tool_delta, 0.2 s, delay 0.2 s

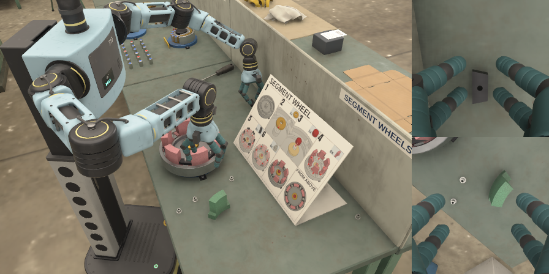R -52 715 743, 0 100 0, 93 0 -37, 69, tips 19 -42 131, 19 43 131, -19 42 131, -19 -43 131. L 143 880 1253, 7 97 -25, -96 0 -28, 28, tips 19 23 131, 19 -22 131, -19 -22 131, -19 22 131. Base. Camera 919, -5 65 76, 100 7 0

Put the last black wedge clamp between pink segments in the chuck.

R500500500500500500499t500500500i500500500m500501500r500500500 L496499516500500500501t500500500i500499500m500499500r500501500 B500500500
